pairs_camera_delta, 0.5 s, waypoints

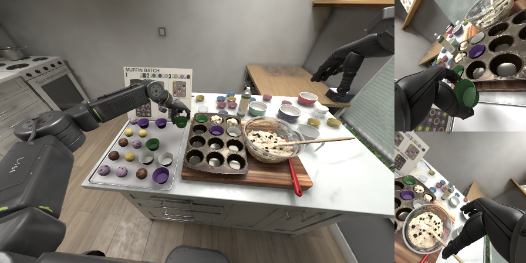R 320 -112 324, 0 72 70, 11 -69 71, 81, tips 13 -10 103, 18 89 104, 3 90 105, -11 90 102, -24 88 86. L -79 -56 635, -1 72 70, -86 35 -37, 58, tips 12 -5 104, 20 -76 105, 5 -75 105, -8 -34 49, -18 -34 45. Base. Camera 1440, 0 -71 -70

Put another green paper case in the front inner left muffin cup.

R: position x=+1 y=+0 z=+0 | L: position x=+90 y=+22 z=+14 rotation rx=+0.0 ry=-0.4 rz=-0.3 grip=-15 thumb thumb_x=+1 thumb_y=-8 thumb_z=+0 index index_x=-1 index_y=+4 index_z=+1 middle middle_x=+0 middle_y=+4 middle_z=+0 ring ring_x=-1 ring_y=-1 ring_z=-1 little little_x=+0 little_y=-1 little_z=-1 | base forward=+0 left=+0 turn_left=+0.0
